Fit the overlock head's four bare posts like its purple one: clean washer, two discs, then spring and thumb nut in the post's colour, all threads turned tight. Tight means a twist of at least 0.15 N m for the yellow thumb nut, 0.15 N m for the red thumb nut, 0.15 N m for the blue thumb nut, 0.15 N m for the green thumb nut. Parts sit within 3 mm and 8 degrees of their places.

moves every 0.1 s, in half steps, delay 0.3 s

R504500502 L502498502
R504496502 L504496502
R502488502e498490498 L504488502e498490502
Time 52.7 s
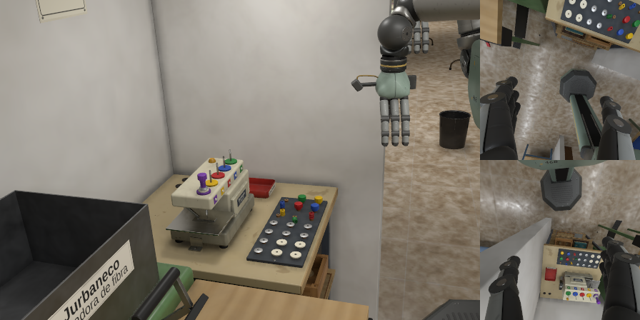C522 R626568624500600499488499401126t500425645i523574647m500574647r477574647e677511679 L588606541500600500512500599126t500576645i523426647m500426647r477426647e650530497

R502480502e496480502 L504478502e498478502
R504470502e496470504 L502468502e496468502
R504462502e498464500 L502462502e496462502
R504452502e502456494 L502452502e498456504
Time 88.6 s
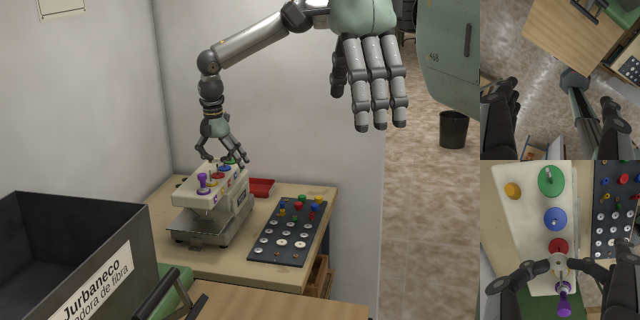C522 R475646608500600500594500465023t500476629i523588640m500517631r477588640e542541609 L537547406501600500484500599126t500576645i523426647m500426647r477426647e609471380

R502524498
R504526497
R504524499
R504518499t500502499m500498499
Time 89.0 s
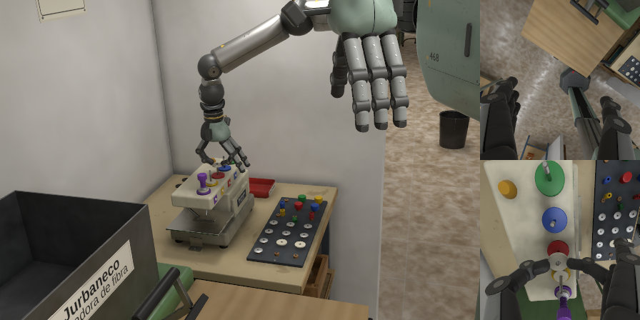C522 R475650608500600500594500465023t500476629i523588640m500517631r477588640e541544607 L537547406501600500484500599126t500576645i523426647m500426647r477426647e609471380

R502510498t500501500m500499500
R502504498t500499500m500501500
R504502499
R504500499t500498500m500502500
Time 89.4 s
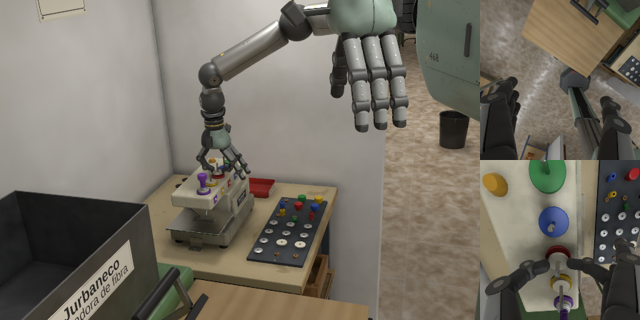C522 R475655608500600500594500465023t500476629i523588640m500517631r477588640e540546606 L537547406501600500484500599126t500576645i523426647m500426647r477426647e609471380

Rt500496500i500506496m500506500r500506496
Rt500494500i500510493m500509500r500510493
Rt500496500i500512491r500512491
Rt500498500i500509493r500509493
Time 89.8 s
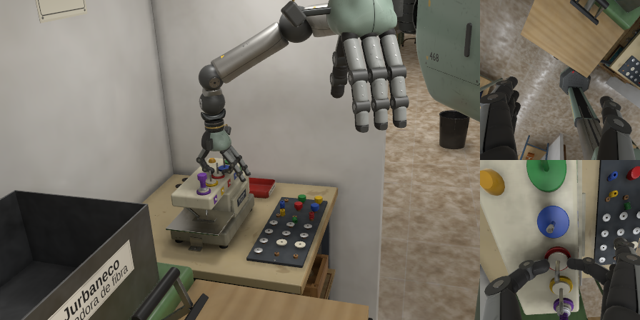C522 R475656608500600500594500465025t500475629i523588640m500518631r477588640e540547606 L537547406501600500484500599126t500576645i523426647m500426647r477426647e609471380

Ri500506495r500506495
R504492499i500504497r500504497
R504478499
R502458500
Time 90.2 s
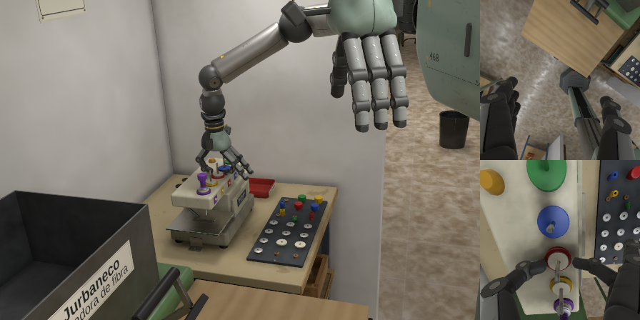C522 R475656608499600500594500465037t500471629i523599632m500526631r477599632e540547606 L537547406501600500484500599126t500576645i523426647m500426647r477426647e609471380

R502436500e506462509
R513428491500502500500
R535438473500508500500
R559462456500514500500
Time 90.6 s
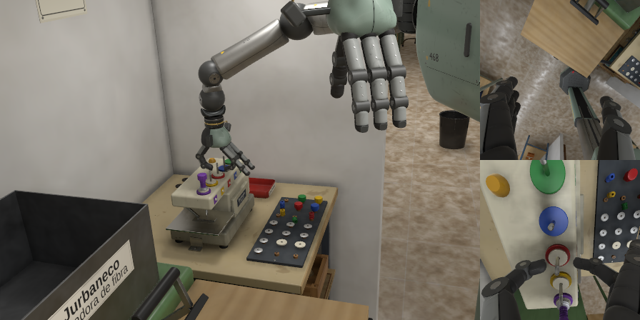C522 R475650608499600500594501465038t500471629i523602629m500527631r477602629e541542608 L537547406501600500484500599126t500576645i523426647m500426647r477426647e609471380

R569494446500516500500
R571522445500514500500
R567542446500514498500
R561554449500516498500
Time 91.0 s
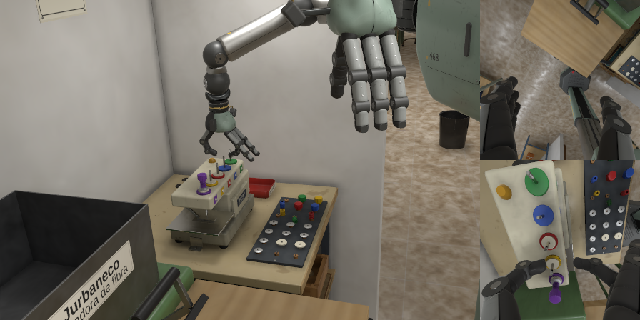C522 R483640601499600500591501458038t500471629i523602629m500527631r477602629e550537617 L537547406501600500484500599126t500576645i523426647m500426647r477426647e609471380

R558562454500516500500
R557566456498514500500e495524495
R555568457498514500500
R553568457500514500500
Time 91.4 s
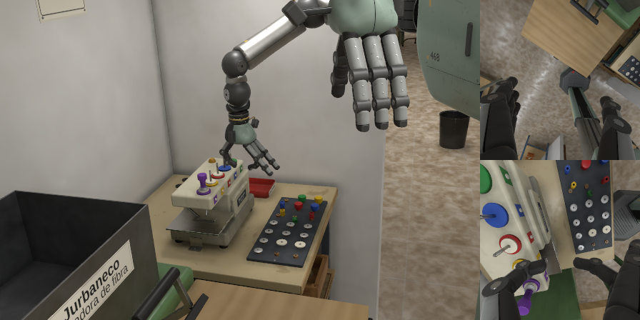C522 R497650590499600500585501448038t500471629i523602629m500527631r477602629e553542620 L537547406501600500484500599126t500576645i523426647m500426647r477426647e609471380

R553568459500516500500
R553570459498516500500
R550572462498514500500
R543572467500514500500
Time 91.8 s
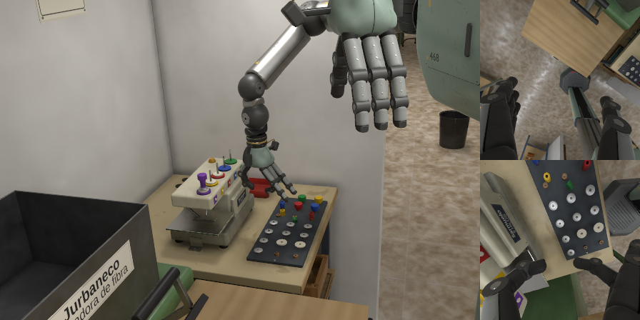C522 R508665581500600500579501439038t500471629i523602629m500527631r477602629e552548618 L537547406501600500484500599126t500576645i523426647m500426647r477426647e609471380

R530568476500516500500
R518556486500516500500
R509538494500514502500
R504524497498512502500
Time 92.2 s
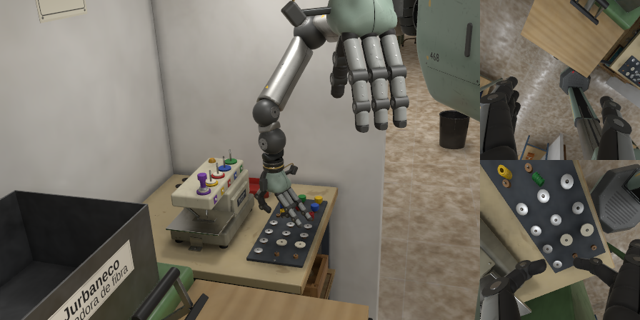C522 R518682573500600500571500430038t500471629i523602629m500527631r477602629e550558613 L537547406501600500484500599126t500576645i523426647m500426647r477426647e609471380

R502514500
R502508500500502500500e492500491
hold
hold
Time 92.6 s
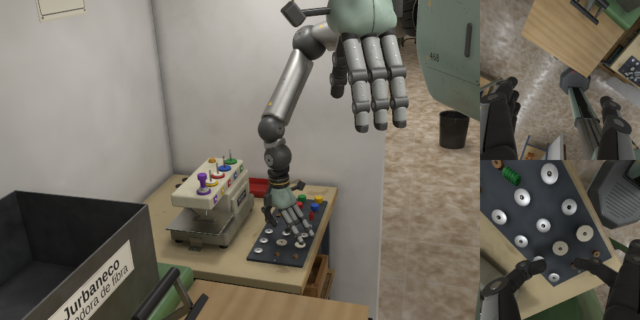C522 R519690572499600500564500423038t500471629i523602629m500527631r477602629e549562611 L537547406501600500484500599126t500576645i523426647m500426647r477426647e609471380

hold
hold
hold
hold
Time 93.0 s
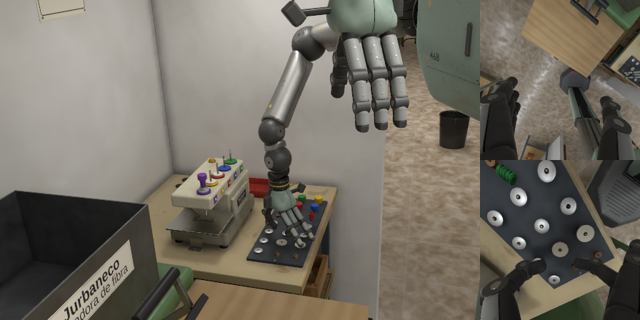C522 R519691572499600500564500423038t500471629i523602629m500527631r477602629e549562611 L537547405501600500484500599126t500576645i523426647m500426647r477426647e609471380

hold
R500498502
hold
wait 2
R504512497
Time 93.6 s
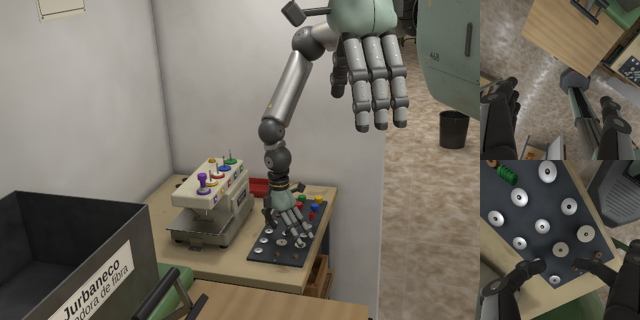C522 R519691572499600500564500423038t500471629i523602629m500527631r477602629e549562611 L537547406501600500484500599126t500576645i523426647m500426647r477426647e609471380

R506524497
R506530497
R504530497
R504524499
R504518499t500502500m500498500
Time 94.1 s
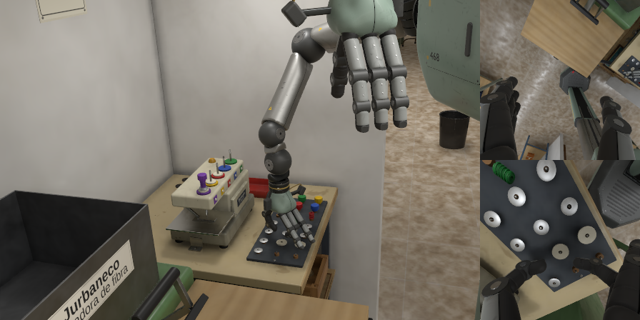C522 R519694572499600500564500423038t500471629i523602629m500527631r477602629e548564609 L537547406501600500484500599126t500576645i523426647m500426647r477426647e609471380

R502512500t500506500m500495500
R502506500
Rm500495500
Rt500503500m500495500
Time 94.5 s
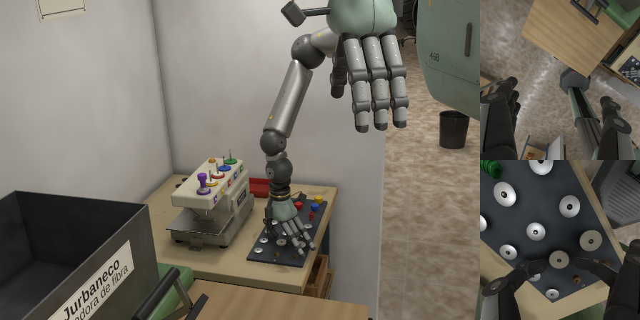C522 R519699572499600500564500423036t500472629i523602629m500526631r477602629e548568607 L537547406501600500484500599126t500576645i523426647m500426647r477426647e609471380

Rm500495500
Rt500502500m500495500
Rt500499499m500498499
Rt500501498i500499501m500496497r500499501
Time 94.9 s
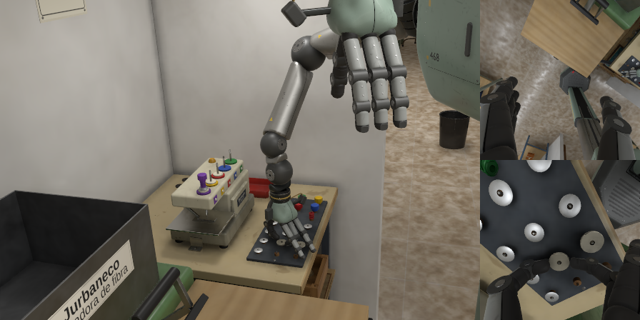C522 R519700572499600500564500423025t500477629i523602629m500520631r477602629e548568607 L537547406501600500484500599126t500576645i523426647m500426647r477426647e609471380

Rt500502498i500496503m500495497r500496503
Rt500504498i500495504m500494498r500495504
Ri500494505r500494505
R502496500i500494505m500494498r500494505
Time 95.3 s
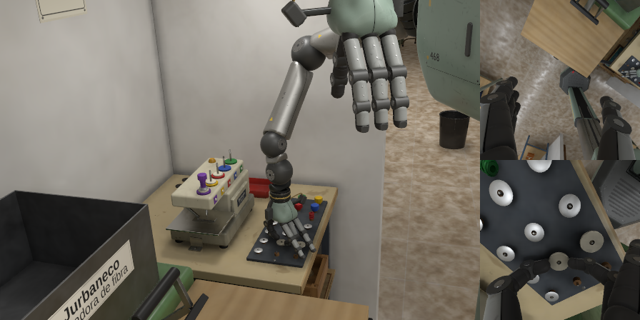C522 R519700572499600500564501423023t500477629i523602630m500518630r477602630e548568607 L537547406501600500484500599126t500576645i523426647m500426647r477426647e609471380

R502492500i500494505r500494505
R502484500i500493505m500495498r500493505
R502478500i500496503r500496503
R500468502t500503499i500499501r500499501
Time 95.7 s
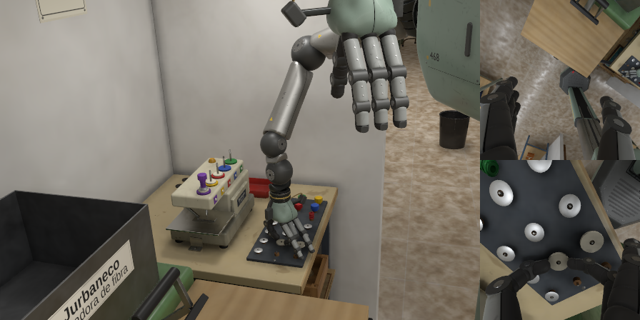C522 R519700572499600500564500423023t500477629i523595635m500518631r477595635e548567607 L537547406501600500484500599126t500576645i523426647m500426647r477426647e609471380

R500456502i500499500r500499500
R496434509500494500500i500501499m500496498r500501499
R487414517500488500500
R479406527500484500500i500504497r500504497e512440532
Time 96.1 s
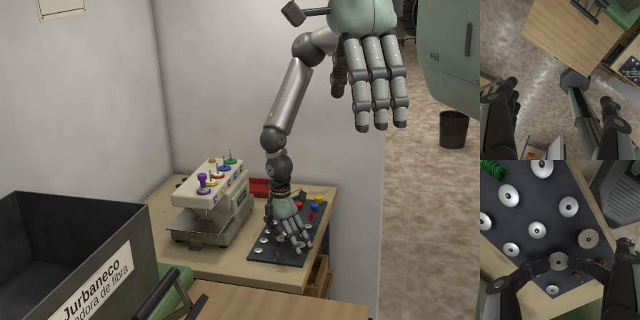C522 R519694572499600500564501423023t500477629i523591638m500518631r477591638e549563610 L537547406501600500484500599126t500576645i523426647m500426647r477426647e609471380

R474408536500484498500
R471408538500484498500i500505496r500505496
R469406539500484500500
R471410538502486500500
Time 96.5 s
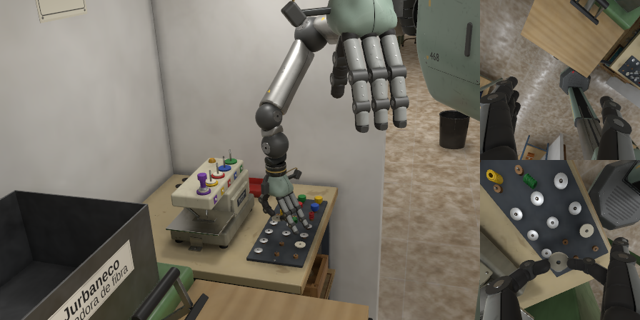C522 R516676576499600500571501429023t500477629i523588641m500518631r477588641e553551618 L537547406501600500484500599126t500576645i523426647m500426647r477426647e609471380

R469410541502486500500
R466412543500484500500
R461418548500484500500
R454434558502486500500
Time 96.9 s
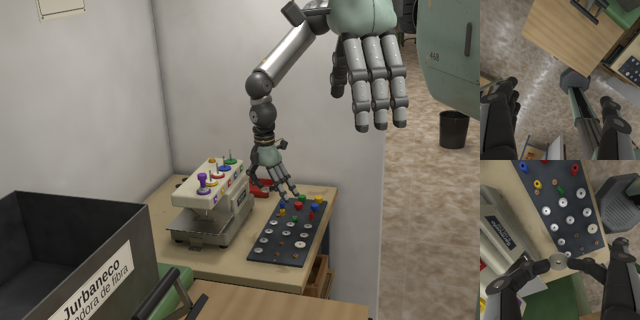C522 R509656585499600500578500438023t500477629i523588640m500518631r477588640e558543624 L537547406501600500484500599126t500576645i523426647m500426647r477426647e609471380

R446448568502486500500e485478495
R439466575500486500500e477484486
R438482577500484500500e469492477
R441498575502484500500
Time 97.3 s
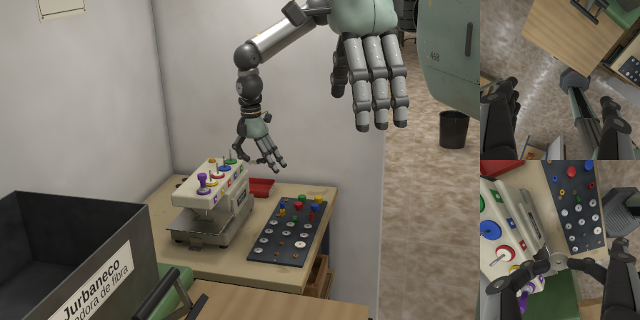C522 R500640597499600500585501447023t500477629i523588640m500518631r477588640e560537625 L537547406501600500484500599126t500576645i523426647m500426647r477426647e609471380

R442504570502486500500
R456504555502486502500
R472500536502486502500
R488498521500490502500
